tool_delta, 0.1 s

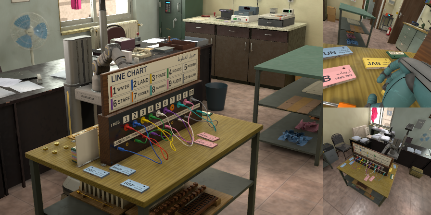R -72 874 2599, -2 87 49, 97 -10 22, 14, tips 13 21 90, 14 58 91, 6 37 62. Base. Camera 942, 0 32 95, 100 1 0

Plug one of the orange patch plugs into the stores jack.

R492493519516500488501t500500500i500500500m500500500 B500500500
